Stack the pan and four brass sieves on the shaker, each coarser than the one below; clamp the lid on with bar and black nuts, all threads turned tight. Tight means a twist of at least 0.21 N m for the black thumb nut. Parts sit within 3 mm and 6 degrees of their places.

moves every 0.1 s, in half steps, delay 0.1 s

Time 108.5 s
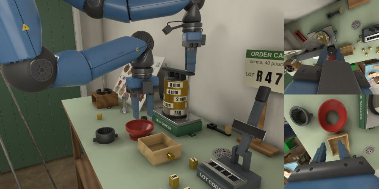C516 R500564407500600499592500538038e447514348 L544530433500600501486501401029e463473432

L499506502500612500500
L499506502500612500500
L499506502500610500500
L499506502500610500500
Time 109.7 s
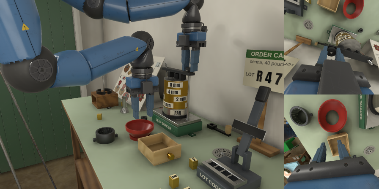C516 R500564407500600499592500538038e447514348 L544530433501600499459501591029e463473433

hold
L500506500500504500500
hold
L502500501
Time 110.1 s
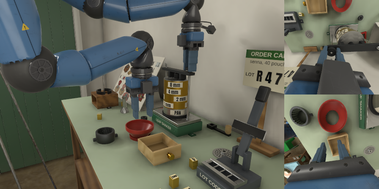C516 R500564407500600499592500538038e447514348 L544530433500600499477501597029e464472433

hold
hold
hold
L500500500
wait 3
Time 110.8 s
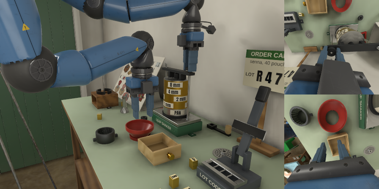C516 R500564407500600499592500538038e447514348 L544530433500600499477501597029e463473433

L500500500500500500510
hold
hold
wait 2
L500500500500472500500
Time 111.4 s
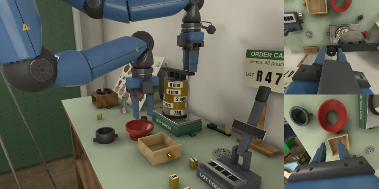C516 R500564407500600499592500538038e447514348 L544531433500600499477501597039e463473433

L500504500500426500500
L497504500502398501500
L497502500502392501500
L500500500500390500500
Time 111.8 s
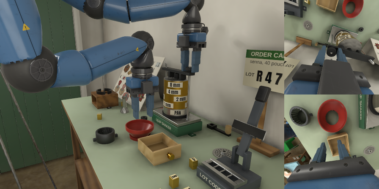C516 R500564407500600499592500538038e447514348 L543531433500600500429500570039e463473432

L500500500500388500500
L500500500500390500500
L498498499500390500500
L498498499500390500500
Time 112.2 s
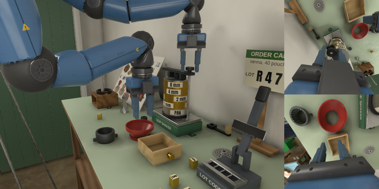C516 R500564407500600499592500538038e447514348 L544531433500600500400500494039e463473432

L500500500500390500500
L500500500500390500500
L499498502500390500500
L499500502500390500500
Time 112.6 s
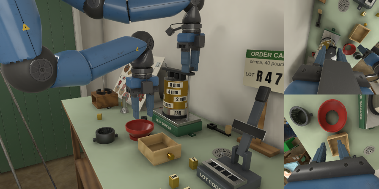C516 R500564407500600499592500538038e447514348 L544531433500600500437500422039e463473432

L500500500500390500500
L500498500500390500500
L498498499500390500500
L498500499500390500500
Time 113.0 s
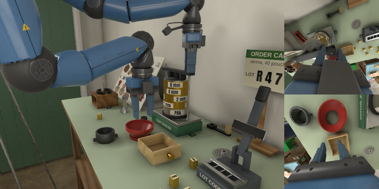C516 R500564407500600499592500538038e447514348 L544531433500600500505500400039e463473432

L500500500500390500500
L500500500500390500500
L500500500500390500500
L500500500500390500500
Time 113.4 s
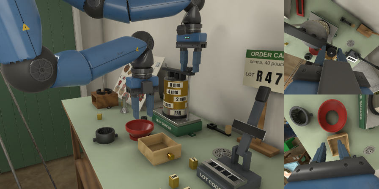C516 R500564407500600499592500538038e447514348 L543531433500600500584500445039e464472432

L500498500500388500500
L498498499500390500500
L498498499500390500500
L500500500500390500500
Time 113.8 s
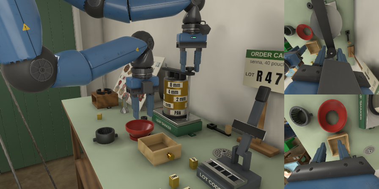C516 R500564407500600499592500538038e447514348 L543531433499600500597501525039e464472432

L500500500500390500500
L500500500500390500500
L500500500500390500500
L500498500500418500500
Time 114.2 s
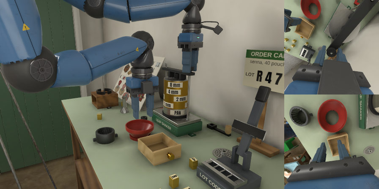C516 R500564407500600499592500538038e447514348 L544531433500600499546501589039e464472433

L500498500501464498500
hold
L498500499500500500461
hold
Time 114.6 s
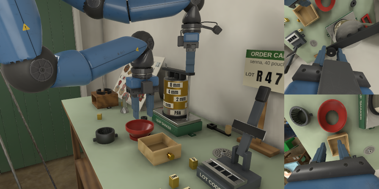C516 R500564407500600499592500538038e447514348 L544531433500600500521500598039e463473433

hold
hold
hold
L500500500500528500500
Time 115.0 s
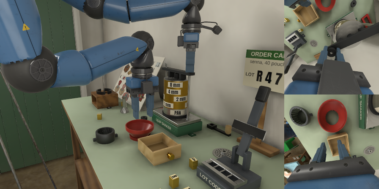C516 R500564407500600499592500538038e447514348 L544531433500600500521500598028e463473433

L500500500500574500500
L500500500500602500500
L500500500500610500500
L500500500500610500500
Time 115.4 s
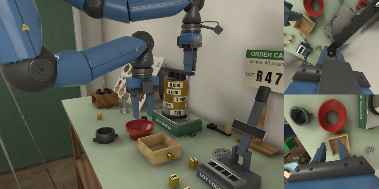C516 R500564407500600499592500538038e447514348 L544531433500600500571500571028e464472433

L500500500500610500500
L498500499500612500500
L498500499500610500500
L498500499500610500500
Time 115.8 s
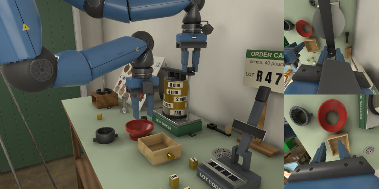C516 R500564407500600499592500538038e447514348 L544531433500600500600500495028e464472432

L498500499500612500500
L497500500500610500500
L497500500500610500500
L497500500500610500500
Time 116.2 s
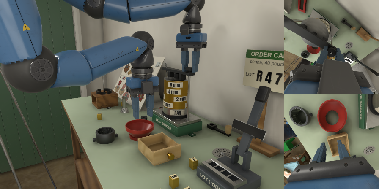C516 R500564407500600499592500538038e447514348 L544531433500600500564500423028e464473432

L498500499499612502500
L497500500499612502500
L499500502500610500500
L499500502500610500500
